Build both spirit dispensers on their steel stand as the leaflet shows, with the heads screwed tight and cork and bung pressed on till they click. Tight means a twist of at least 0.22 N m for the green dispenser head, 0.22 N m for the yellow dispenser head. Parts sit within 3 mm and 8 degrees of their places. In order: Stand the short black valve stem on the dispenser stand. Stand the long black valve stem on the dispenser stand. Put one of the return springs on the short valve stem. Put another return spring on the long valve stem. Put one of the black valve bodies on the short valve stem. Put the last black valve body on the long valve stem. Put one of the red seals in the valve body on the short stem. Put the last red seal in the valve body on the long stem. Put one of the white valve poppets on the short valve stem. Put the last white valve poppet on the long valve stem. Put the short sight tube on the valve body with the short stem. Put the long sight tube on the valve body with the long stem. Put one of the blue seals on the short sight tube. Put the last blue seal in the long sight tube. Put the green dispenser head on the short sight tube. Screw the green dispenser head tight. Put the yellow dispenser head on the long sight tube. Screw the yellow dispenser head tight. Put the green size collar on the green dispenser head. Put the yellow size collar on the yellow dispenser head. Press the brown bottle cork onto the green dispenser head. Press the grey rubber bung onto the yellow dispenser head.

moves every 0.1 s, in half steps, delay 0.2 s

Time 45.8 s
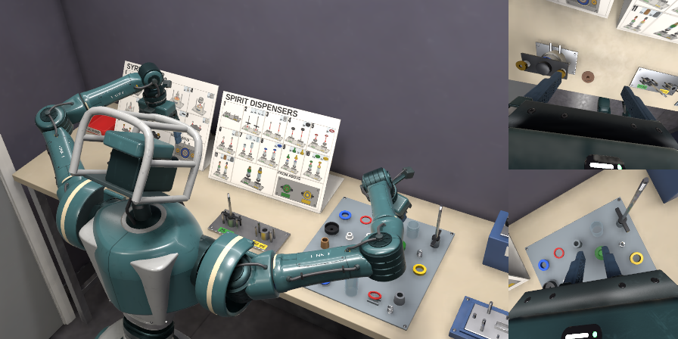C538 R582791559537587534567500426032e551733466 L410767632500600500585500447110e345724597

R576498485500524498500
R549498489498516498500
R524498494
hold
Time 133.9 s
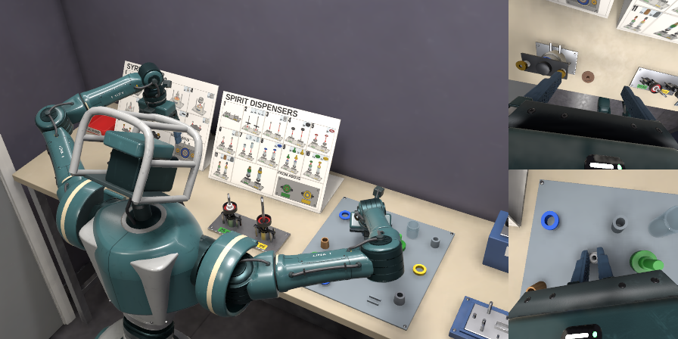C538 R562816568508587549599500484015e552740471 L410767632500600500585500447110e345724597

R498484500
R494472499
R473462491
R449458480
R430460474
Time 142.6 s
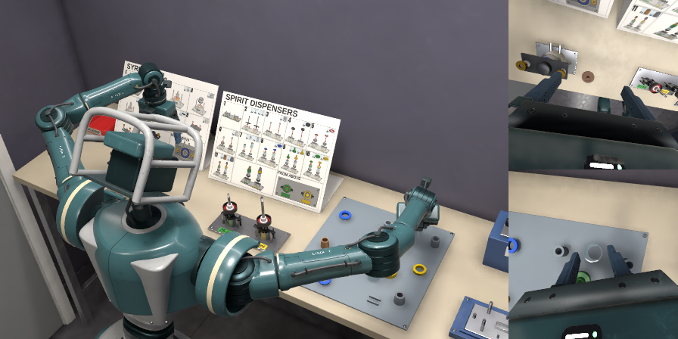C538 R594811569508587549599500483050e551745479 L410767632500600500585500447110e345724597

R500512500e500500502
Re500500500
hold
hold
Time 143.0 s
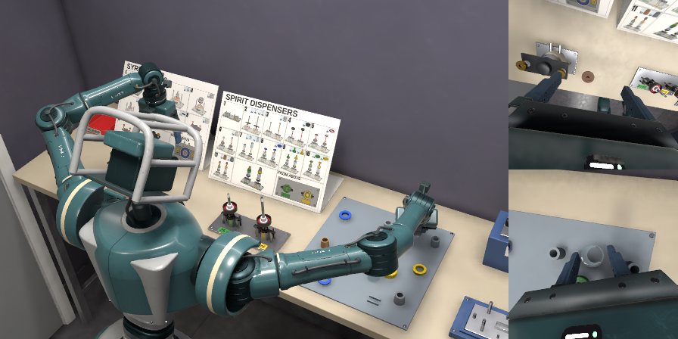C538 R594816570509587549599500483050e551747481 L410766632500600500585500447110e345724597

R500498500500500500481
hold
hold
hold
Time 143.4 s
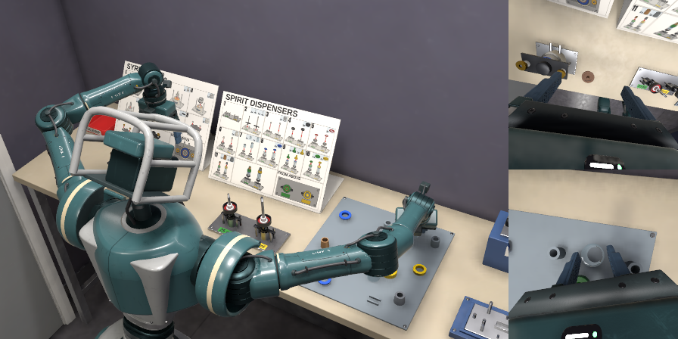C538 R594816570508587549599500483044e551747481 L410767632500600500585500447110e345724597

R500498500
R500484500
R496468501500500500496
R475450505
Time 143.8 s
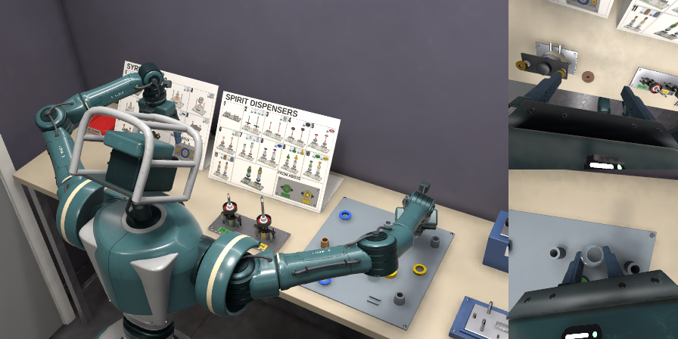C538 R594815570508587549599500483035e551747481 L410767632500600500585500447110e345724597

R454438507
R435430509e499454473
R425432509e496452477
R420432513
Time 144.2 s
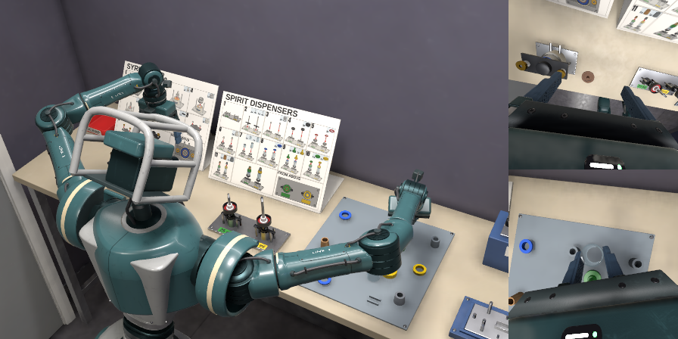C538 R587803571509587549599500483035e551741477 L410767632500600500585500447110e345724597

R420432513500500502500
R418434512
R414440511
R407446514
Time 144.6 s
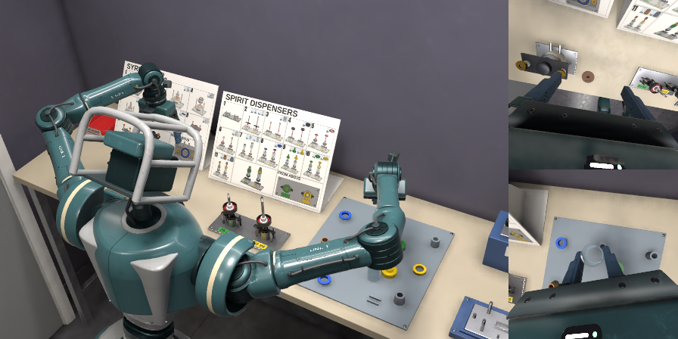C538 R569788573509587549599500483035e551732473 L410767632500600500585500447110e345724597

R403454515e490464510
R401466515e489464516
R399476515e487468524
R397486516e486470530
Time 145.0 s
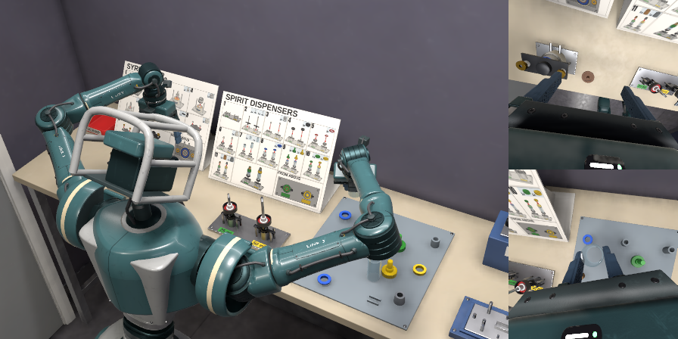C538 R549777576509587549599500483035e549724474 L410766632500600500585500447110e345724597

R395494516e482470537
R395496516502500500500e479470543
R395498514e476472548
R395498514e473470554
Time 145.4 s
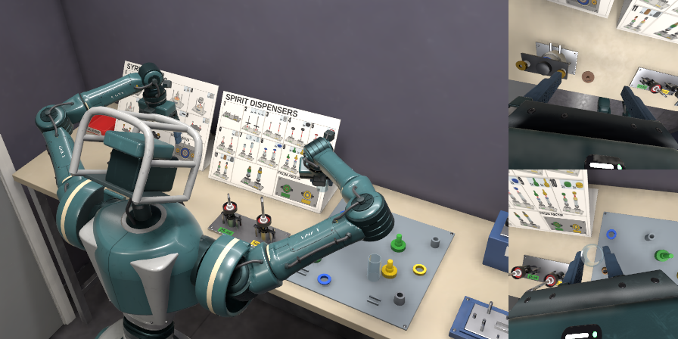C538 R526775579509587549599500483035e545717480 L410767632499600500585500447110e345724597

R395500516e466470560
R395500516e459472563
R395500516e455474564
R395500514e448474565
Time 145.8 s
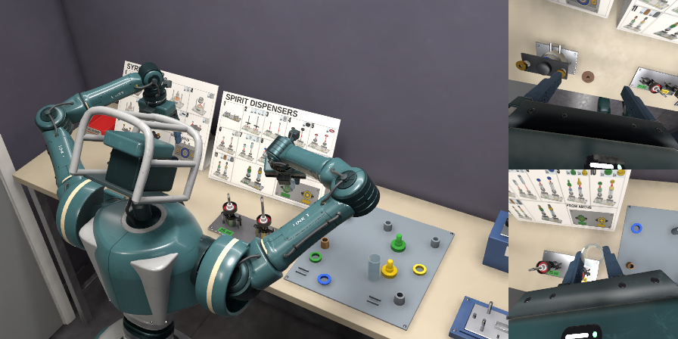C538 R503774583509587549598500483035e539710492 L410767632499600500585500447110e345724597

R395500514e442478564
R395500516e438482563
R397500516e435484560
R407508514
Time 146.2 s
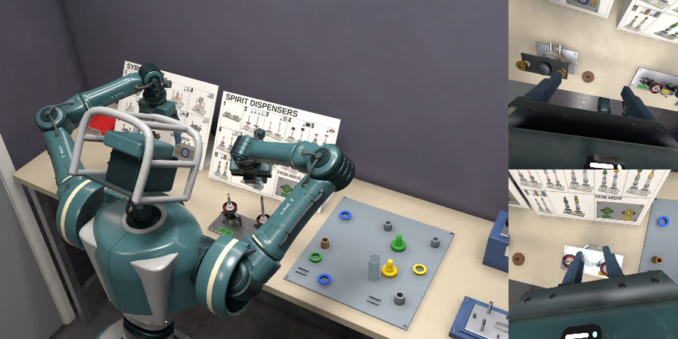C538 R479775586509587549598500483035e528705507 L410767632499600500585500447110e345724597

R425518509
R454528505
R481530502
R496520501
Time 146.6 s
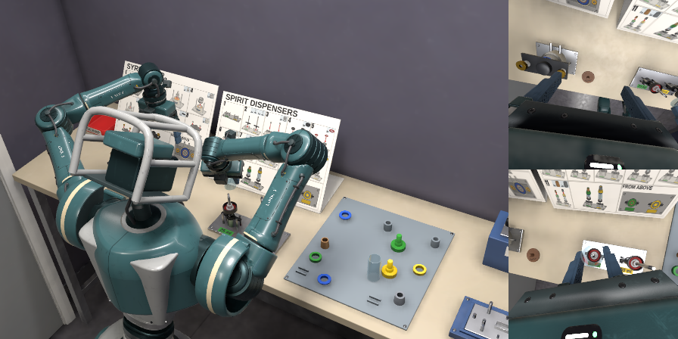C538 R461777589509587549599500483035e514703519 L410767632500600500585500447110e345724597

hold
hold
hold
R502500500
R502502498
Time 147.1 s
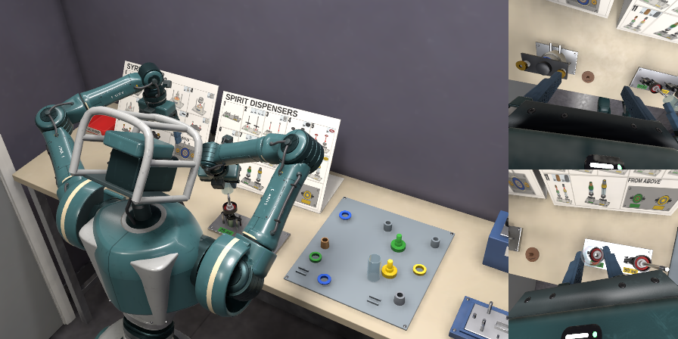C538 R459781589508587549599500483035e512705522 L410767632500600500585500447110e345724597

R500504498498500500500
R500504500
R500506500
R500508500
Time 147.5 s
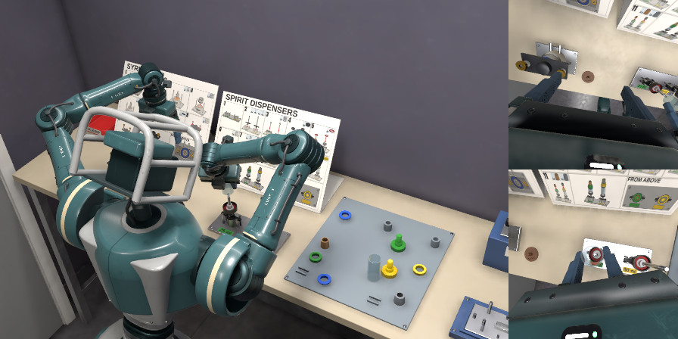C538 R460781589509587549599500483035e512705522 L410767632500600500585500447110e345724597

R500512500
R500516500
R500530500
R500542500e493514515
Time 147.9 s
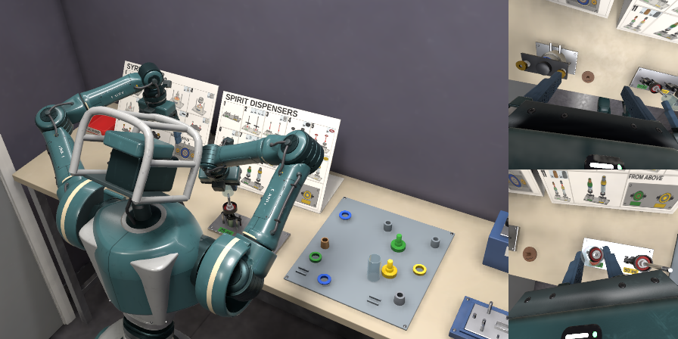C538 R460784589509587549599500483035e512706523 L410767632500600500585500447110e345724597

R500548500e493516517
R500546500e495518515
R500534498
R500522500
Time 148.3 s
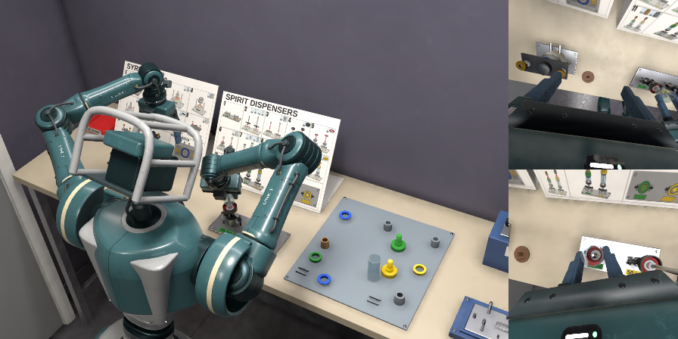C538 R460793589509587549599500483035e511709526 L410767632500600500585500447110e345724597

R500512500
R500508500
hold
hold
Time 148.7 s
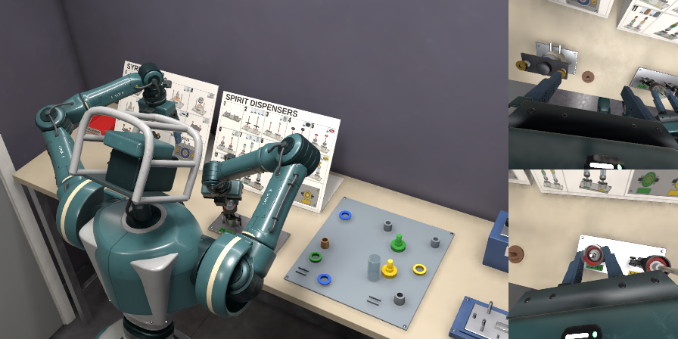C538 R460797589509587549599500483035e511712528 L410767632500600500585500447110e345724597

hold
R500500500500500500513
hold
hold
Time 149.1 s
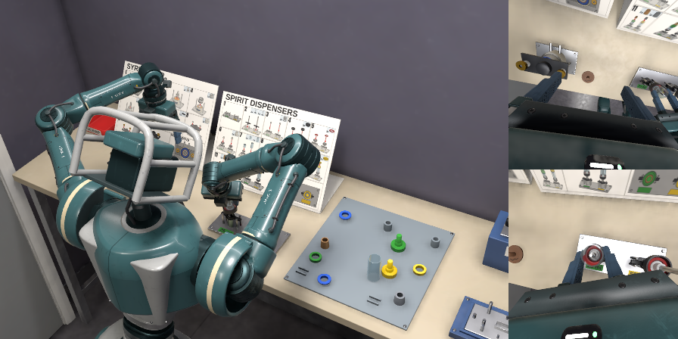C538 R460798589509587549599500483036e511712528 L410767632500600500585500447110e345724597

hold
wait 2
R498486491
R498472479
R496462458
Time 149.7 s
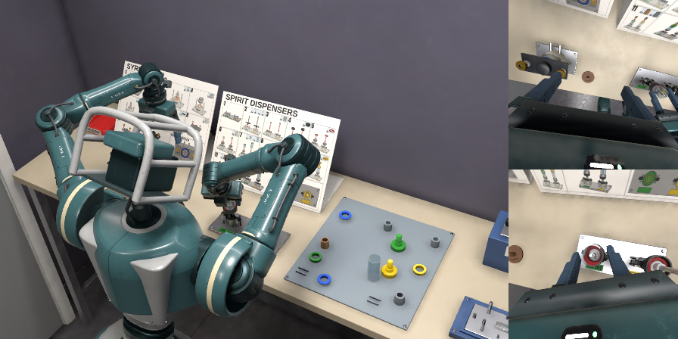C538 R460798589509587549599500483048e511712528 L410767632500600500585500447110e345724597

R498458440
R522448443
R546438454e547462428
R563436462e556468415
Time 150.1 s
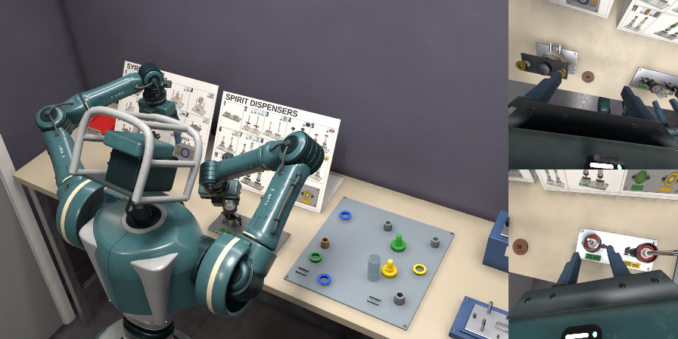C538 R459790580509587549599500483048e513706523 L410767632500600500585500447110e345724597

R573440461e561482408
R582456459e566498405
R588474456e566514403
R593488455e563526400
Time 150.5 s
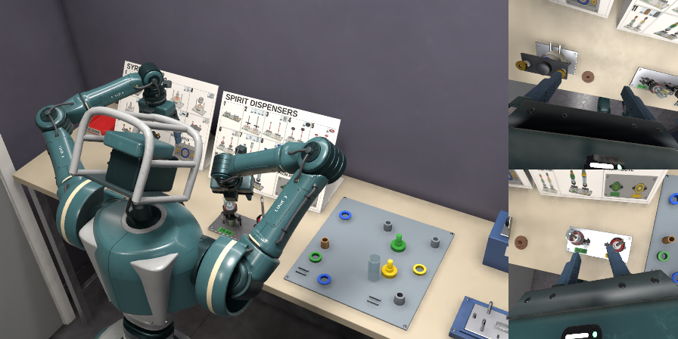C538 R472776571509587549599500483048e525700505 L410767632500600500585500447110e345724597

R593498455e559536400
R591502453500500500500e551544398
R591500453500500500503e541552394
R593500455e533560394
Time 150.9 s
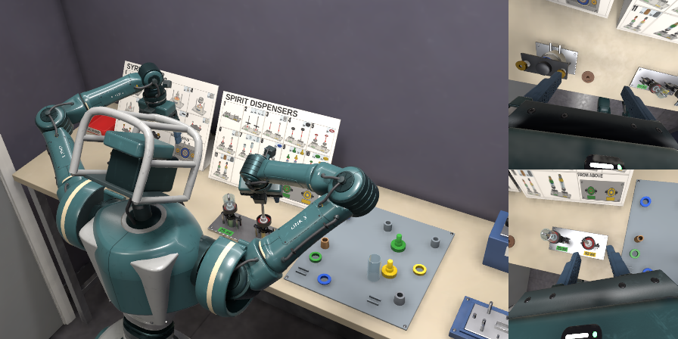C538 R492773561508587549599500483048e539705483 L410767632500600500585500447110e345724597

R593502455e522564398
R593500455
R591502455
R593506455
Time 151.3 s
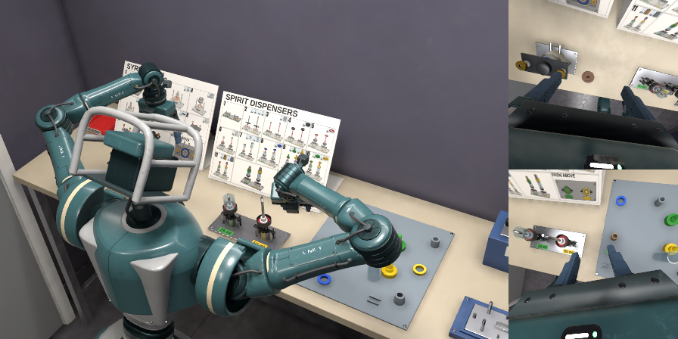C538 R512773551508587549599500483051e546718459 L410767632500600500585500447110e345724597

R593512455
R588526456
R586538458
R579552461
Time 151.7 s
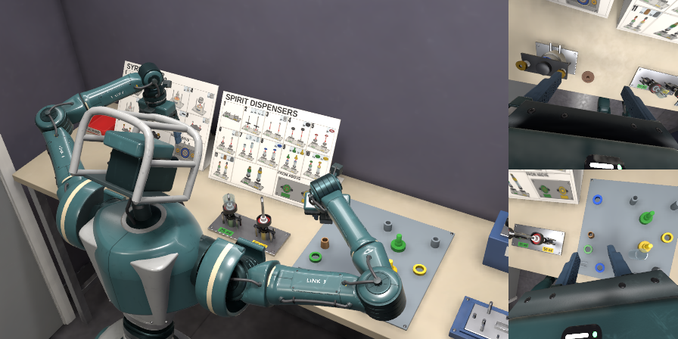C538 R532774540508587549599500483051e546735440 L410767632500600500585500447110e345724597

R573562463
R564570468
R552572474
R538556481
